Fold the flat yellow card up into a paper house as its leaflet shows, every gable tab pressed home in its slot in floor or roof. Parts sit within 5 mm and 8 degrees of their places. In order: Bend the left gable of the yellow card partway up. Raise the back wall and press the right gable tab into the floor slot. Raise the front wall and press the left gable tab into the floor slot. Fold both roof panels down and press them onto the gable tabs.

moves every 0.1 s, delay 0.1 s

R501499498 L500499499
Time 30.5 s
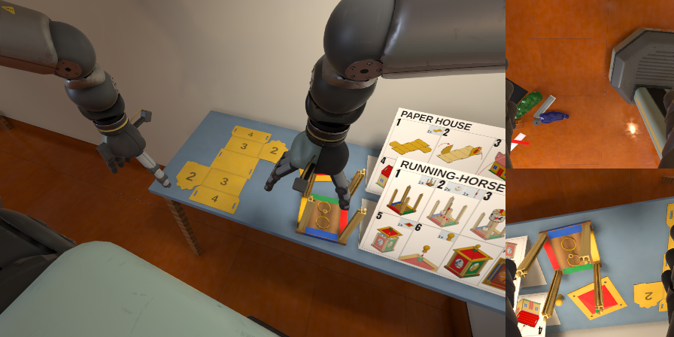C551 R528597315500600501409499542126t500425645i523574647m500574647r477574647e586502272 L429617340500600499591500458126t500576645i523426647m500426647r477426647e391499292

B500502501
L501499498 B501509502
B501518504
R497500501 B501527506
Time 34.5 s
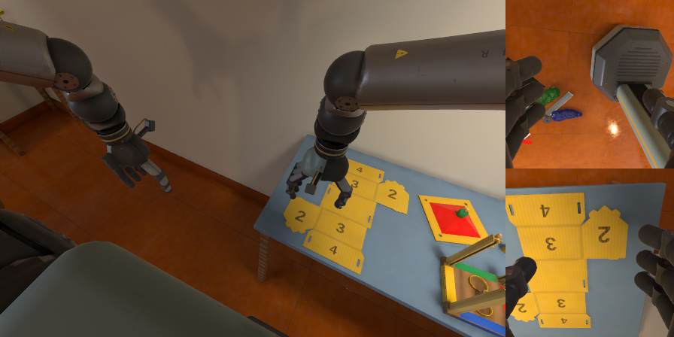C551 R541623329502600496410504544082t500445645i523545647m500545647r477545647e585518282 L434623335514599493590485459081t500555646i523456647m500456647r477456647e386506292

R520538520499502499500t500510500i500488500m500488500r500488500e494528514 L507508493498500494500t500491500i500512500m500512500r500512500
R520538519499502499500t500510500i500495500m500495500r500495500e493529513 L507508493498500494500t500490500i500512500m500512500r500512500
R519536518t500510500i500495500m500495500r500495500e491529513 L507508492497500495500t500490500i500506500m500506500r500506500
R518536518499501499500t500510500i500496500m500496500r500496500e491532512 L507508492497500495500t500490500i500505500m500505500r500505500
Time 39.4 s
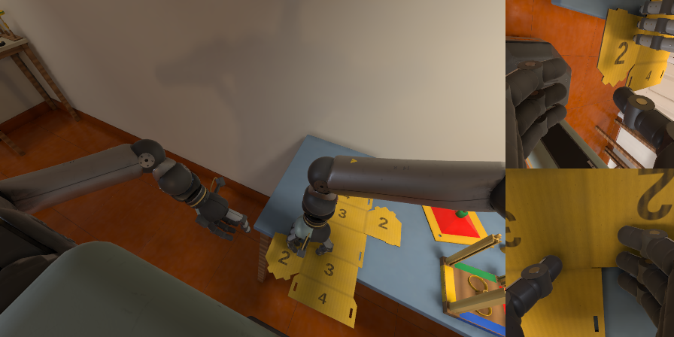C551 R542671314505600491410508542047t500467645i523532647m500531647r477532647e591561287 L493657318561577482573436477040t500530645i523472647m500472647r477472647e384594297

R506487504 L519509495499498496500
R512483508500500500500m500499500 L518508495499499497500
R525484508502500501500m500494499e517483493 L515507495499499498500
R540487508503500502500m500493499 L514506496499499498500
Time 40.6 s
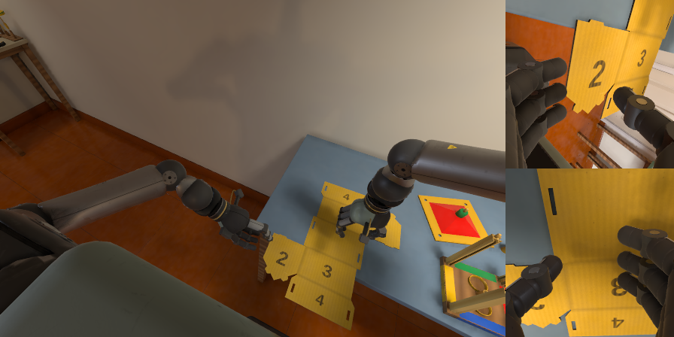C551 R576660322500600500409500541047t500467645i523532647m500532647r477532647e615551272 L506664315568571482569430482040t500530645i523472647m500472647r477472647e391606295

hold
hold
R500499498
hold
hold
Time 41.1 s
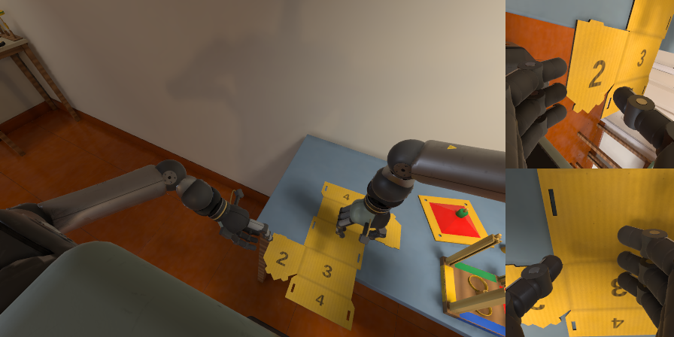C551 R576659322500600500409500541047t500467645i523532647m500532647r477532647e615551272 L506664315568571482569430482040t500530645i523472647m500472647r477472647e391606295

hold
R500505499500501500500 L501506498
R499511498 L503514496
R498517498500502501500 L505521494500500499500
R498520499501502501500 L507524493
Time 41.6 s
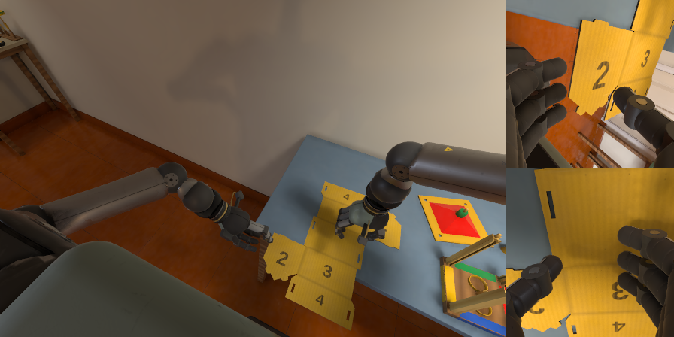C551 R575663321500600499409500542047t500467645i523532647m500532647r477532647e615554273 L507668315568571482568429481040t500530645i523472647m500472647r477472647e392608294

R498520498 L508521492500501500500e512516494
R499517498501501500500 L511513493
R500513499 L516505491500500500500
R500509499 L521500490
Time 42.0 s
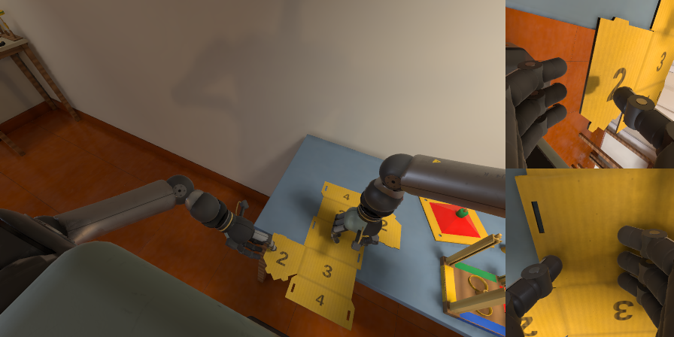C551 R575671321500600500410499544047t500467645i523532647m500532647r477532647e614559273 L511675311568570481568429481040t500530645i523472647m500472647r477472647e397614292

R501506498 L518496491500500501500
R501507498i500501500 L512494495501500502500
Rr500501500 L507488498501500505500
Rm500501500 L505483498502500508500
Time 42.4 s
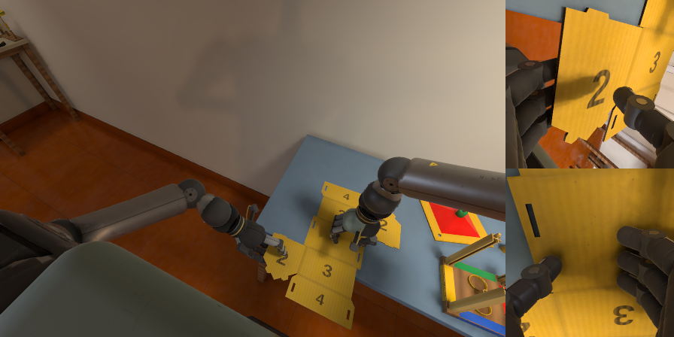C551 R575671322500600501410499544047t500466645i523531646m500531646r477531646e614560274 L517674309567572481569430481040t500530645i523472647m500472647r477472647e402616294

L506478498503500510500
Rt500501500 L509476497503500511500
L513474495503500512500e536497535
Ri500502501 L516475493503500513500e544492542
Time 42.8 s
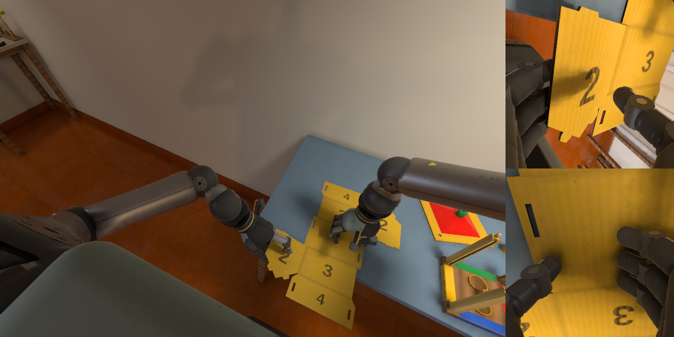C551 R575671322500600501410499544047t500466645i523531646m500531646r477531646e614560274 L520665309556582485579442478040t500530645i523472647m500472647r477471647e412616305

L518478492503500512500e548484546
Rm500502501r500502501 L519483492503501511500e546473548
Ri500502501 L520484491502501511500r500502499e549460551
L522486490502500511500e555450549
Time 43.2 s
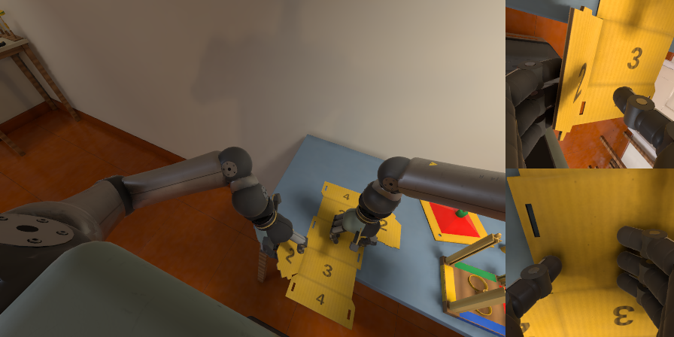C551 R575671322500600501410499544047t500466645i523531646m500531646r477531646e614560274 L527656306541591489587458475040t500530645i523472647m500472647r477471647e432605326

L523489489503500512500r500503499e561448540
L523492489503500512500e562452528
Rt500501500i500503501m500502501 L523494490503500511500e561458516
L520497491502500509500e553468506
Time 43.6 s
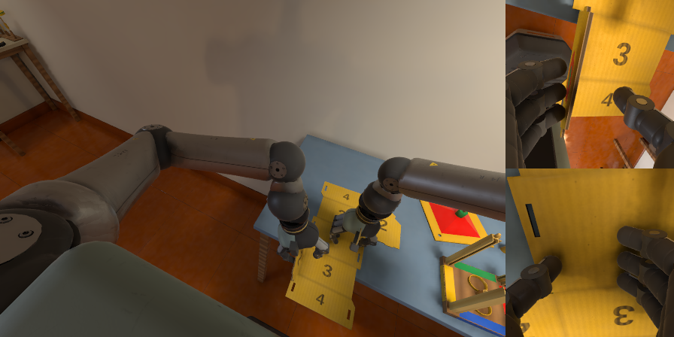C551 R574672322499600501410499544047t500466645i523531646m500532646r477532646e614560274 L536653302525597493593474474040t500530645i523472647m500472647r477471646e458584339

Rr500502501 L517499492502500508500e544475501
L512500494501500505500r500503500e530482499
L506499497501499503500e517486500
L497498501501497502500e504486503
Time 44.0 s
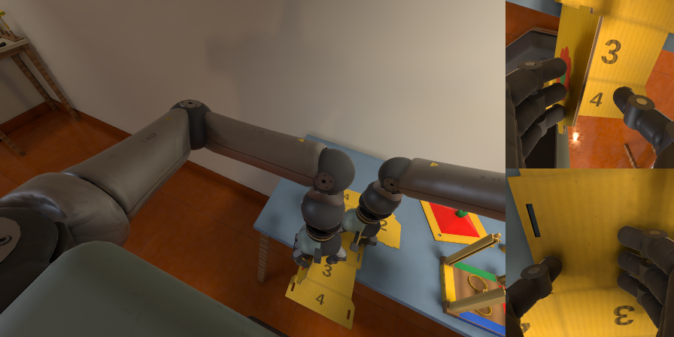C551 R574671322499600501410498544047t500467645i523532647m500532647r477532647e614560274 L542653299515599496595485474040t500530645i523472647m500472647r477472646e471575339

L489496505500494501500e494481506
L483493507500489500500e486479508
L481491506501486499500r500501500e484479508
Rt500500501 L485489503502484499500e493478505
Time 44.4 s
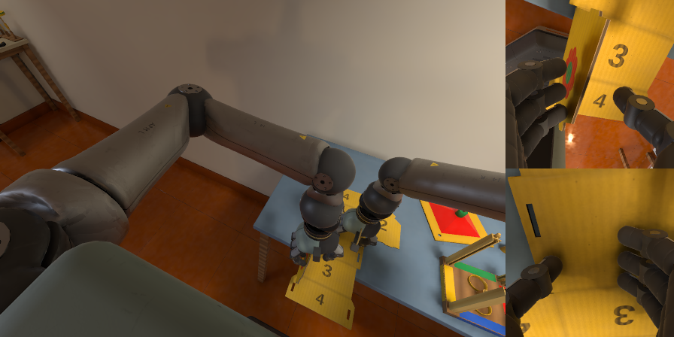C551 R574672322499600501410498544047t500467645i523532647m500532647r477532647e614560273 L537651301514599499598486486040t500530645i523472647m500472647r477474647e467567342

R501505499499501499500 L493488499502484499500e504475502
R502501498500503499500 L497487496503484499500r500499500e511474500
R503496498502505498500e500501501 L498487495503482499500e517471497
R505487497504509497500e506492495 L500492495503482499500e522471494
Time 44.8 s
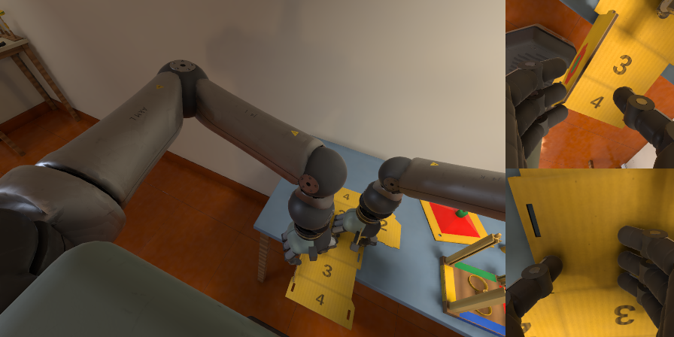C551 R575671322500600502412499547048t500467645i523533647m500533647r477533647e614560272 L534646301515599506598484509040t500530645i523472647m500472647r477473647e471555342

R505480497506512497500i500499500m500499500r500499500e509488492 L503499494504482499500r500499500e527471491
R506481497508513497500e512490489 L510505492504482498500e535475486
R507487495508513498500t500500499i500498499m500499499e513496488 L516510491504481498500e543481480
R510492495509513498500r500499499e512498487 L520514491505481497500e547485475
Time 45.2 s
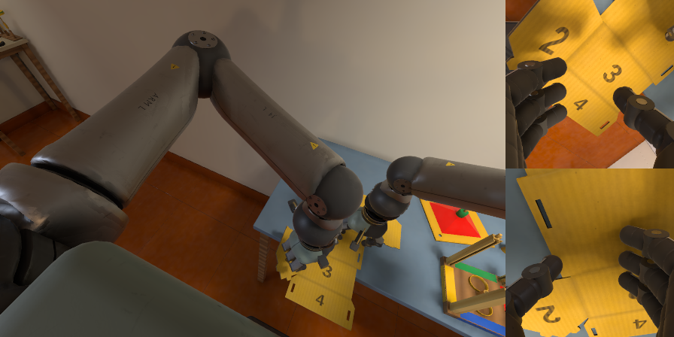C551 R577664321505599511421497561048t500467645i523533647m500533647r477533647e619555268 L537646299515598516592480535040t500530645i523472647m500472647r477472647e487544335

R512496494511512497500 L520517491505482497500e543496475
R514498492512512497500 L518517491503483496500
R515498491513513497500 L514516492503484495500
R515498492514513497500 L509515495503484494500
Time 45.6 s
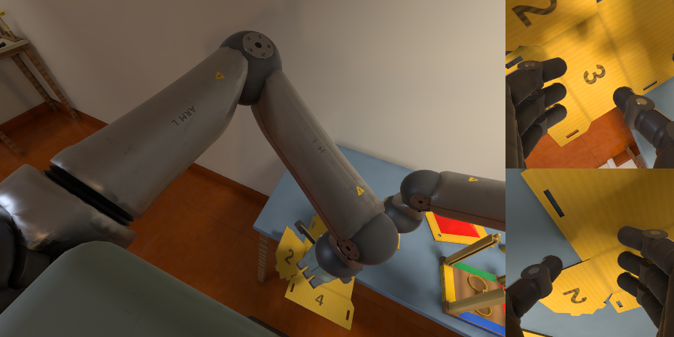C551 R583663318512596525434489574047t500467645i523532646m500532646r477532646e625556260 L545653296514595526578473556040t500530645i523472647m500472647r477472647e502546326

R514498492514513498500 L505515496502484493500
R513499492514512499500 L502515496501484492500
R511500494514511499500 L501516496501484492500
R509500495515511499500 L500517495501484492500
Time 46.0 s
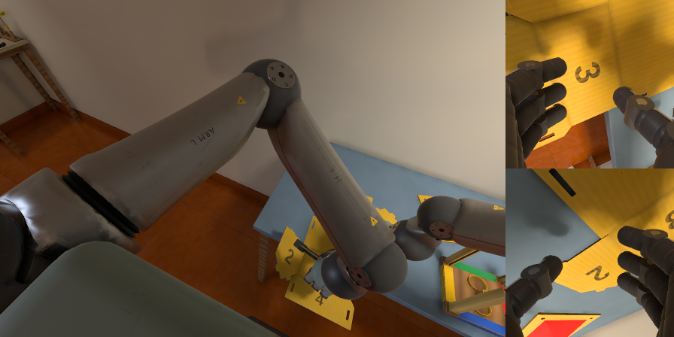C551 R590662316520589542448473581047t500467645i523532646m500532646r477532646e631560251 L548660295516593533559464572040t500530645i523472647m500472647r477472647e507554323

R507501497515511500500e508511484 L500516496501485493500
R507502499516511501500e508510483 L500516497501489494500
R505503500516510501500 L499514498500493496500
R505504500515509501500e507513482 L499512499
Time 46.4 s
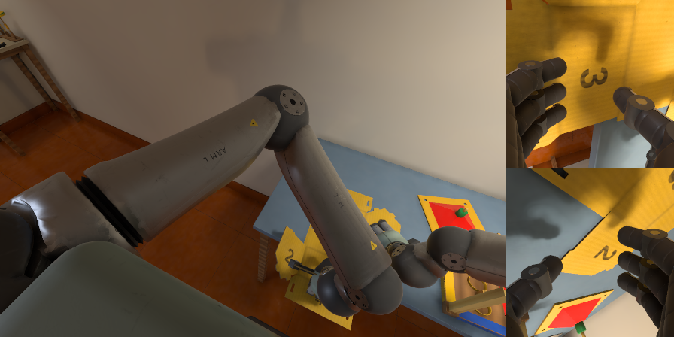C551 R594663315528578557462455581048t500467645i523532646m500532646r477532646e634564245 L548667294519591538541458581040t500530645i523472647m500472647r477472647e509561320

R504504499514508501500e503507491 L499512499
R503503500513507502500e497498507 L499511499
R503502502513505502500e492494519 L498510500e497512500
R503502502512505501500e491504517 L498510500e496512501
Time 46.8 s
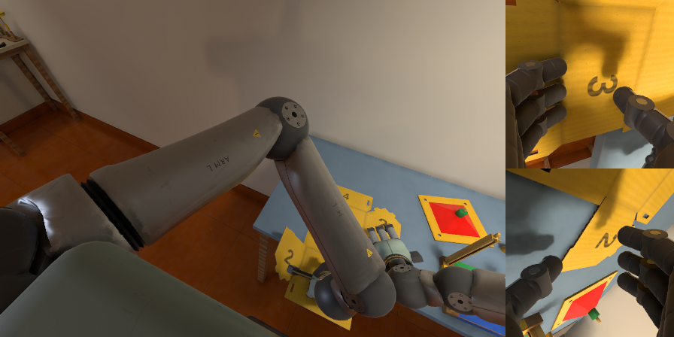C551 R596665316533566567472438574048t500467645i523532646m500532646r477532646e633566245 L548672293518591538539458582040t500530645i523472647m500472647r477472647e509565320

R502502502510504501500e494517506 L499509500e497510500
R501501501507503502500e497522498 L499507499
R502499500505502501500e499514496
hold
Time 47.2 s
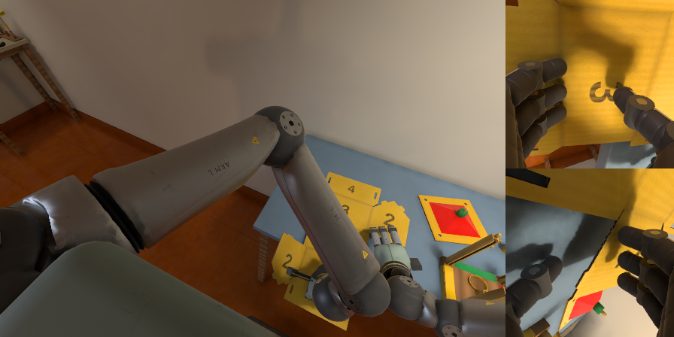C551 R598666316536558573478430567048t500467645i523532646m500532646r477532646e632572246 L548676293518591537539458582040t500530645i523472647m500472647r477472647e509568319

hold
hold
hold
hold
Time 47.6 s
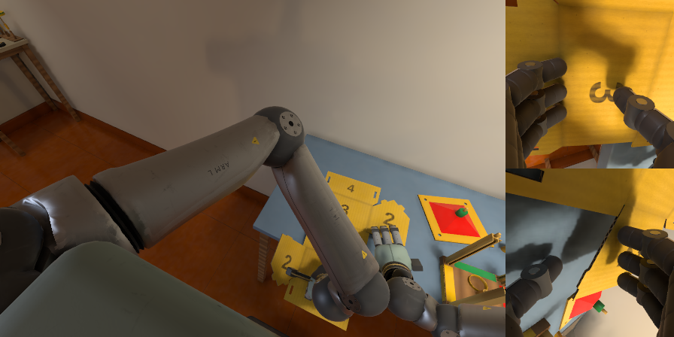C551 R598665316536557574478429567048t500467645i523532646m500532646r477532646e632572246 L548676293518591537539458582040t500530645i523472647m500472647r477472647e509567319

R498499499 L499500500
L498500501
R498499500
hold
hold
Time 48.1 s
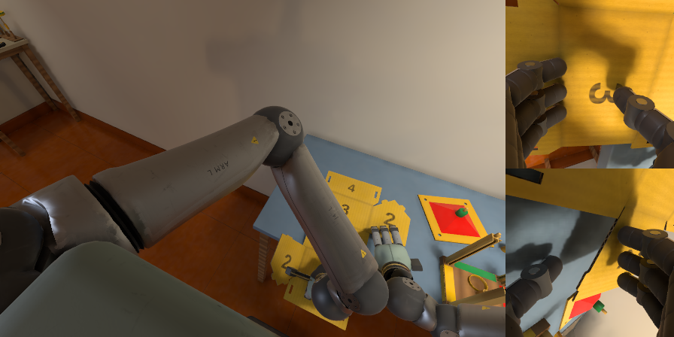C551 R598665317536557574478429566048t500467645i523532646m500532646r477532646e632572246 L548676294518591537539458582040t500530645i523472647m500472647r477472647e508567320

hold
R500498503
R502498508e505507485
R505498513e507511477
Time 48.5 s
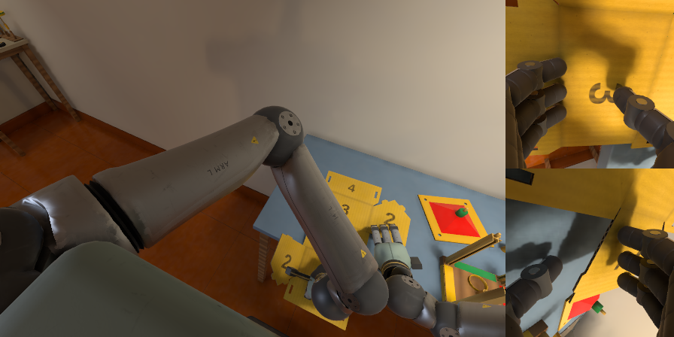C551 R599665319536557574478429566048t500467645i523532646m500532646r477532646e633573244 L548676294519591537539458582040t500530645i523472647m500472647r477472647e508568320

R508498517e506512478 L499499499
R508497518e504511482 L499496500
R508497517 L499492501
R505498511499499499500 L500485502501499500500
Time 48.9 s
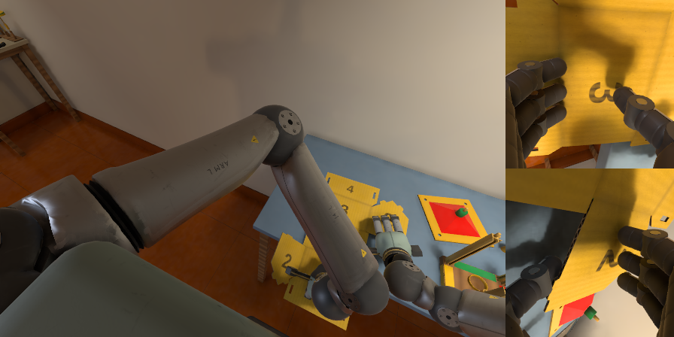C551 R602664326536557573478429567048t500467645i523532646m500532646r477532646e634578237 L548674294518591538539458582040t500530645i523472647m500472647r477472647e508566320

R502499506 L500478503
R500499502500499501500 L501478506
L501481511
R499499499502500502500 L503486524
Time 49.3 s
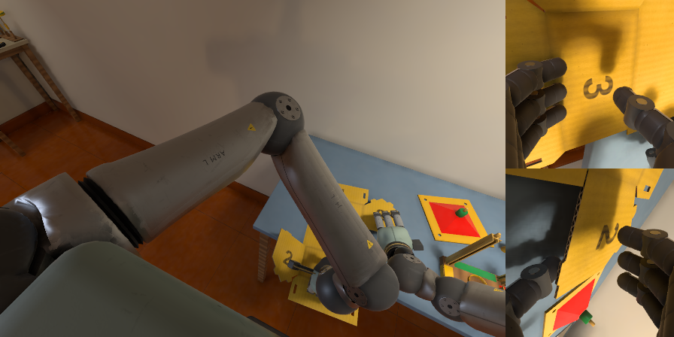C551 R603664328535558573477429567048t500467645i523532646m500532646r477532646e635578236 L549666297518591538539458582040t500530645i523472647m500472647r477472647e507561322

R499500499502499502500e501504493 L505489537
R500500499502499503500e502505488 L504494542
R500500498502499503500 L504499540
R499500498502499503500 L503507537
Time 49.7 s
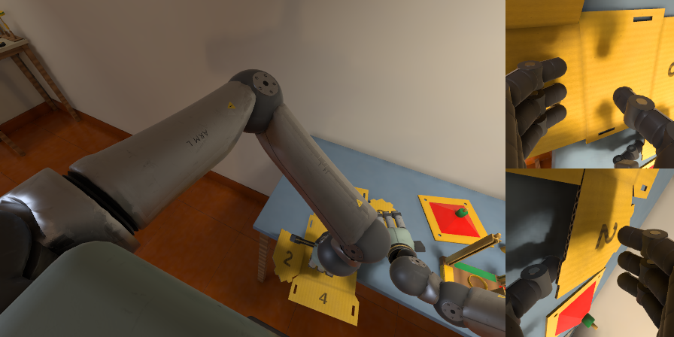C551 R604665327532557576479426564048t500467645i523532646m500532646r477532646e635579232 L551664313518591538539458582040t500530645i523472647m500472647r477472647e497556330

R499499499502498503500 L501513534e484502511
R499499499501497502500 L500515523
R498498499500496500500 L500514512
R496495498499493495500e501502493 L499513503
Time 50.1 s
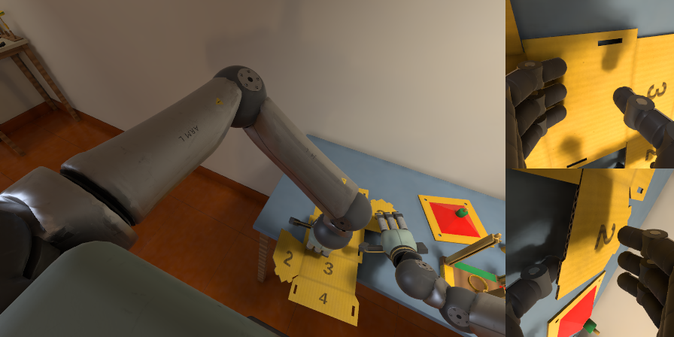C551 R604665327527557578479425563048t500467645i523532646m500532646r477532646e636578230 L552670324518591538539458582040t500530645i523472647m500472647r477473646e493558332

R493493499499489491500e501503491 L498511500
R491492499498487488500 L498508500
R491492501497487487500 L499507501i500497501m500497501r500497501
R490491502497486487500e502498496 Li500495501m500495501
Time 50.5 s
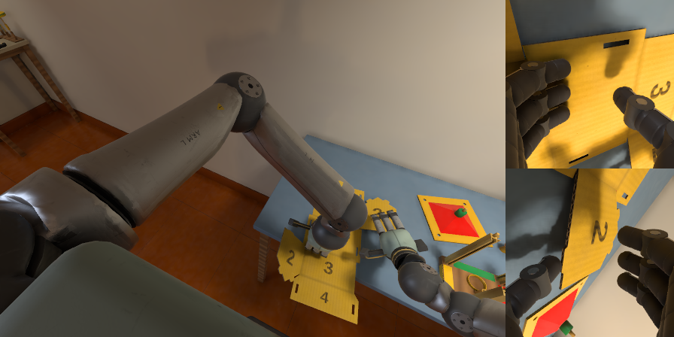C551 R601662328523555580456432559049t500466645i523532646m500532646r477532646e637579230 L552672325518591538539458582036t500530645i523476645m500476645r477476645e493560333

R489492502498486487500e501502495 L499506502501500499500i500494502m500494502r500494502
R489492501498487487500t500501500 Lm500493502r500493502
R489492502497487487500 L499506501i500493503r500493502
R488492503496487487500t500502500 Li500492503m500492502r500492502
